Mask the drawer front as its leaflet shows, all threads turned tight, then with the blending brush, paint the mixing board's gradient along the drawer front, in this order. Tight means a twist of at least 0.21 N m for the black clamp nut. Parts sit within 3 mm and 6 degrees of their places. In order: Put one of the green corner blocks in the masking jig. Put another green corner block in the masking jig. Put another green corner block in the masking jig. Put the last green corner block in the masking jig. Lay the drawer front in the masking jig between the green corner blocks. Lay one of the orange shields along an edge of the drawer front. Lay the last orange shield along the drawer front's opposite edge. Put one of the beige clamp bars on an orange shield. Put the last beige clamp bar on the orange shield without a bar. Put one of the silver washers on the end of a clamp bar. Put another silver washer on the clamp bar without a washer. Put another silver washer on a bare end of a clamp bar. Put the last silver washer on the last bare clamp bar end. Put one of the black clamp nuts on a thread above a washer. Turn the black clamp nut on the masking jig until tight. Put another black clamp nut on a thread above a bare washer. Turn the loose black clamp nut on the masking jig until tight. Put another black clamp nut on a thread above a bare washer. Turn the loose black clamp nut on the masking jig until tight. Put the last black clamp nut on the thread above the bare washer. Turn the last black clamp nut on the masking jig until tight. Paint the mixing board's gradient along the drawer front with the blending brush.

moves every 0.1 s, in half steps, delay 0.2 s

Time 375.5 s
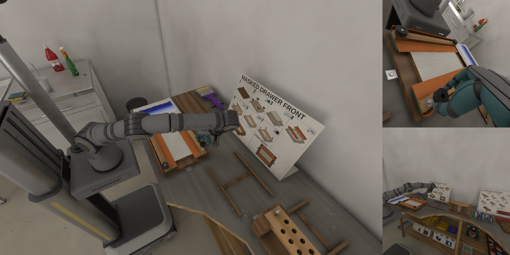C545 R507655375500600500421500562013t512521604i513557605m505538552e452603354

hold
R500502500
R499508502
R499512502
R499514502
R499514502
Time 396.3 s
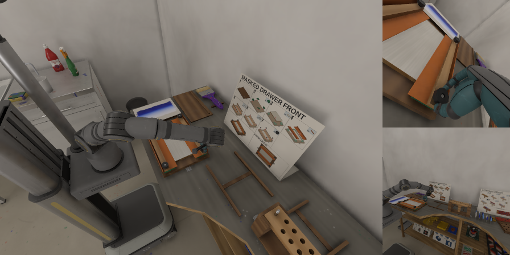C545 R507664376500600500472500596016t510520604i513560606m505538552e443594344

R499500502499432502500t502498500i500501500m500500505
R499500502499430502500m500500505
R499500502499432502500t501500500
R500500500500450500500m500500503
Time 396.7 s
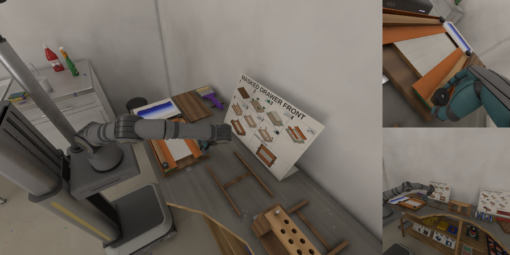C545 R507664375500600501444500583025t512514604i512566605m505537557e448600347

R500500500500470500500
hold
hold
hold
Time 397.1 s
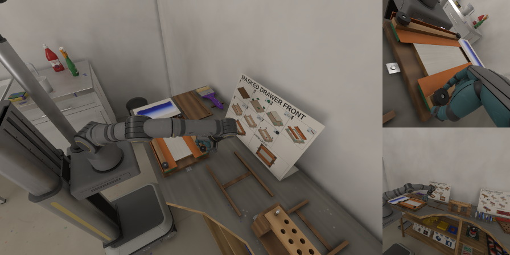C545 R506664376500600500422500563024t512514604i513564605m505537562e452605352

hold
Rt500502500i500497500
Rt500508500i500492500
Rt500504500i500495500
Rt501509499i501491498m500500499
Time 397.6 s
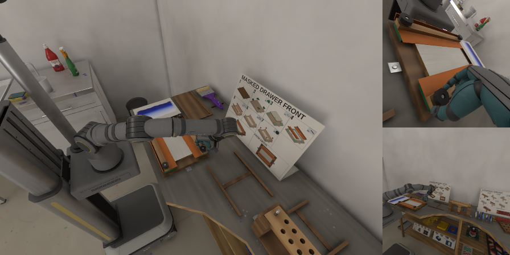C545 R506664376500600500421500561023t513515604i513563605m505537562e452606353

Rt502519495i503481494m500500497
Rt503530489i504471488
Rt503530488i504471487m500500497
Rt504530487i504470486m500500497
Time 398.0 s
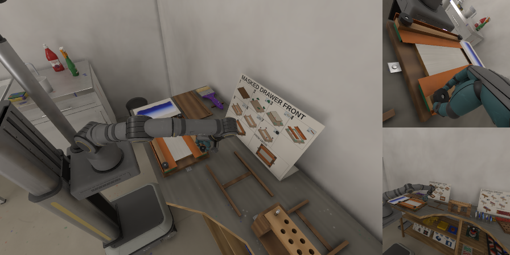C545 R506664376500600500421500561013t513522604i514557605m505537560e452606353

hold
R500498500500502500500m500500497
R500498500500512500500
R500498500500524500500
R500498500500534500500m500500498
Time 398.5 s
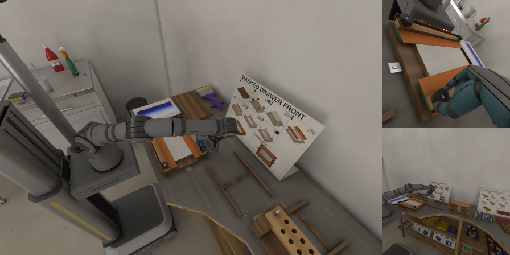C545 R506664376500600500421500561012t512523604i513556605m505537556e452606353

R500498500500540500500
R500498500500542500500
R502498501500544500500e477478471
R502498501500544500500
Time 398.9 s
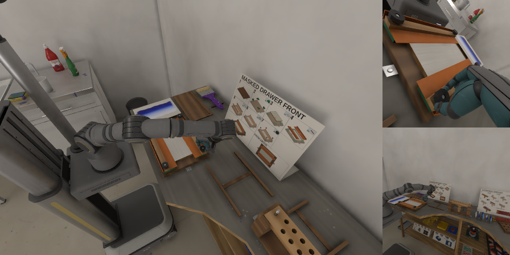C545 R506664375500600500430500572012t510523604i513557605m505537554e451603350

R502498501500544500500
R502498501500544500500
R502498501500544500500
R503498500500544500500t509530487i505471487m500501499
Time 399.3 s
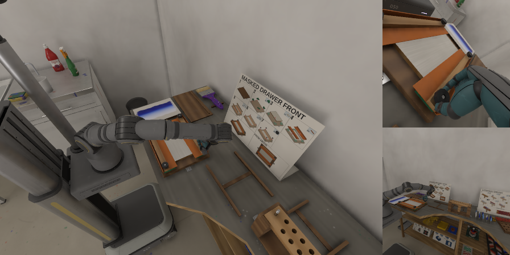C545 R506664375500600500447500585012t509523604i513556605m505537554e447600346

R503500500500542500500
R503500500500532500500
hold
Rt511530487
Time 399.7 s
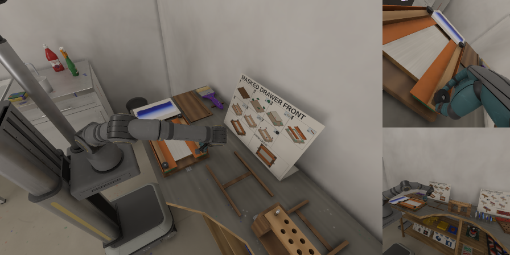C545 R506664376500600500467500594012t509523604i513556605m505538553e443595344

hold
hold
hold
R503498500501508498500
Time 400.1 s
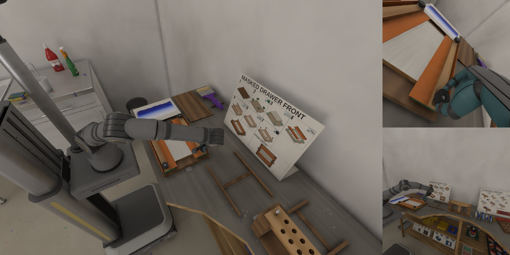C545 R506664376499600500475500597012t509522604i513556605m505538553e442594343

R503498500501516498500t512531486
R503498500500522500500
R503498500500524500500
R503500500500520500500
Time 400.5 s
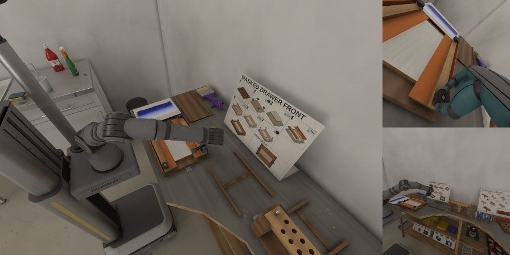C545 R506664376500600500477500597012t509522604i513556605m505538553e441593343

hold
hold
hold
hold
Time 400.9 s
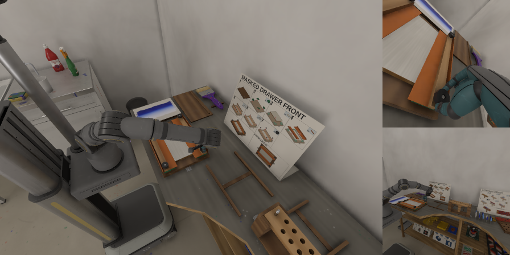C545 R506664376500600500487500599012t509522604i513556605m505538553e439591342

R503498500498490499500t510524492i503478492
R504498501498478499500t504509498i501492498
R504498501498466499500t500499500i500501500
R503500500500462500500t499499500i499501500
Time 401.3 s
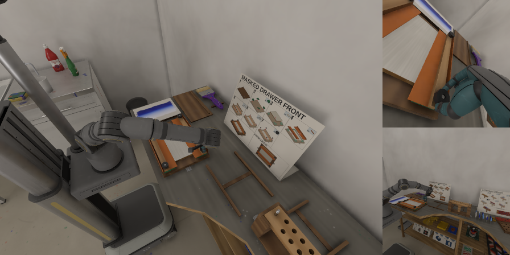C545 R506664376500600500486500599013t510522604i514557605m505538553e439591342

R503498500500460500500t499498500i499501500
R501498498500460500500t499498500i499502500
R500494500500464500500t500493500i500505500m500500501
R500490500500468500500t502494500i500507500m500499504
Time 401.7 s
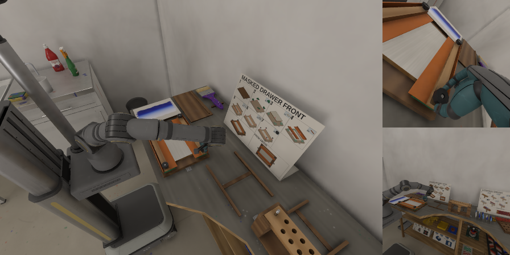C545 R507664376500600500467500594016t510520604i513559605m505538553e443595344

R500482500i500505500m500500505
R500472500i499501500m500500505
R499450502t501500500m500500505
R499434502m500499504
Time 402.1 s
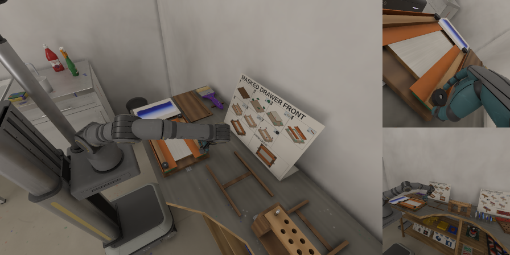C545 R507662375501600500453500588025t511514604i513565605m505538557e446598345

R499442502t501500500i500499500m500499503
R500462500m500499502
hold
Rm500500501
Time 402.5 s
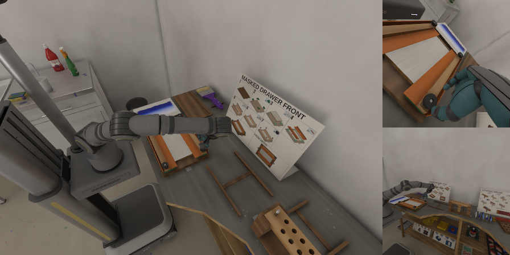C545 R506654376501600500452500588024t512514604i512564605m505537561e445596347

hold
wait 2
Rt500498501i501504501m500500504
Rt500490501i502512501m499501517
Rt500482500i504519500m498519535
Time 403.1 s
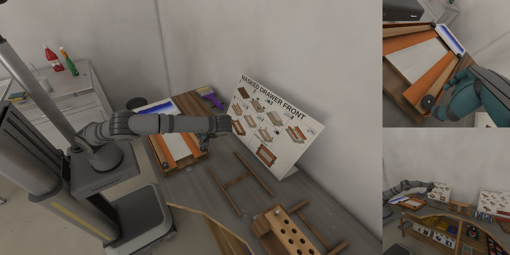C545 R506652376500600500452500588024t512514604i513564605m505536562e445595347

Rt500479499i504518499m498546538
Rt501483498i503513498m499546525
Ri502507498m500535509
Rm500518500
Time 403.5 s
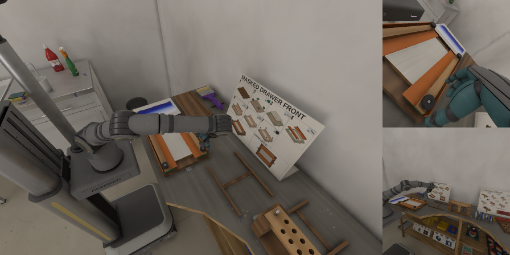C545 R506653376500600500452500588066t512495605i516584606m503563603e445595347

hold
hold
hold
R508492512500508500500t500507501i500499500m500497500
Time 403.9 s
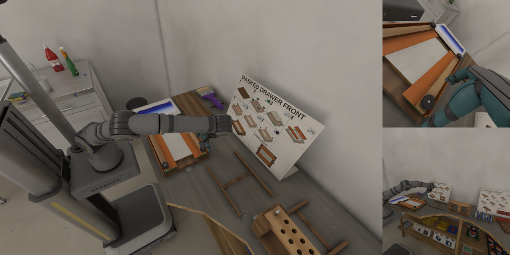C545 R506653376500600500452500588081t513489603i518585605m503589605e445595347

R517484524500516500500t500513501i500494500m500491500
R531482544502532501500t499516501i500491500m500488500
R543482561502544501500t499513500m500488500
R556486577504556501500t500505500i500492499m500488500
R564486589504566501500t500506500i500492499m500495500
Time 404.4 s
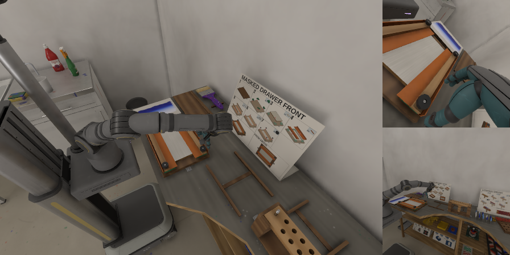C545 R508651378500600500458500591067t513501605i517579606m503582605e445595348

R568486597506572499500i500497500m500495500
R570486598506574499500t500503500m500499500
R565488592507568498500t500509500i500496500m500496500
R558490584507562498500t500501500i500498500m500498500
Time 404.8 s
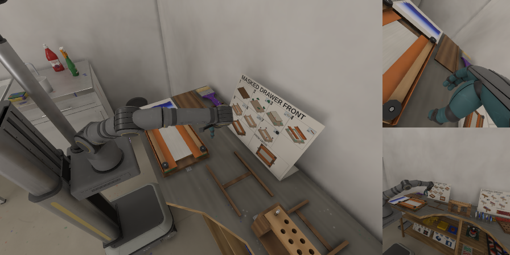C545 R517649390499600501488499599050t513509604i517570605m503572605e447595352

R547492566504550498500t500506500i500496500m500497500
R536494550504538498500t500497500i501500500m500499500
R523494532501524498500t500497500
Ri500501500
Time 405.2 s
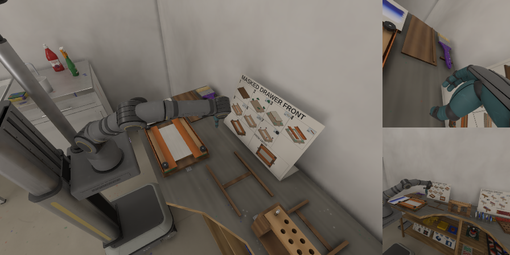C545 R526648404500600504521496598043t513513605i517568605m503569605e447594358

R505498507
hold
hold
hold
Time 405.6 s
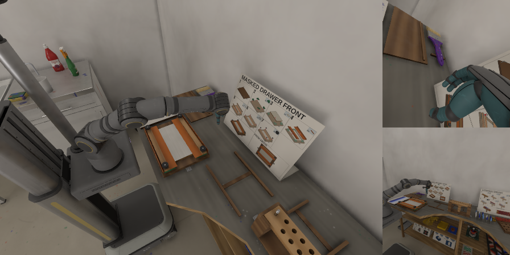C545 R529647407501600504531495595045t513511605i518568605m503568605e447594360

hold
B500507500
B500520500
B500536501
B500549501
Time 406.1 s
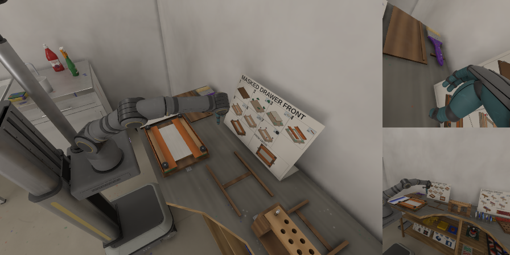C545 R529647408501600505531495595046t513510605i518568606m503568605e447594361

B500558501
B500562501
B500563501
B500561501
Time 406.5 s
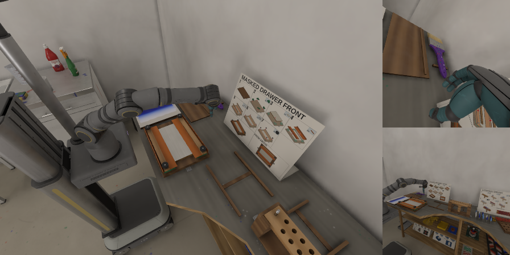C545 R520647425502600505531495595046t513510605i518568606m503568605e439594377

B500555501
B500544501
B500530500
B500515500
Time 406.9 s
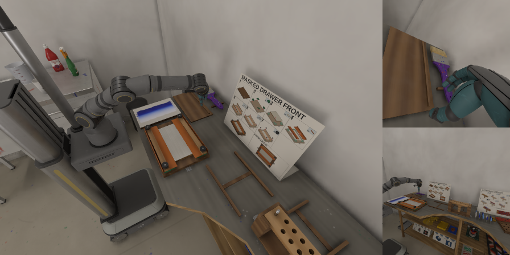C545 R509647448502600504530495595046t513510605i518568606m503568605e428594399

hold
hold
hold
hold
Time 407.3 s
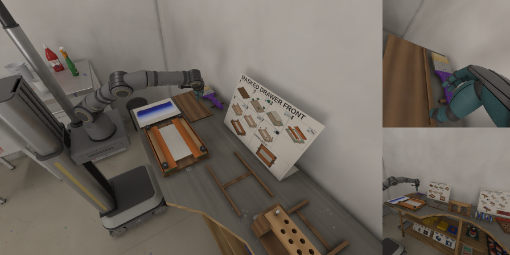C545 R505647455502600504530495595046t513510605i518568606m503568605e425594407

hold
hold
R508500512500508500500
R517502524501518498500
R530504542503532500500
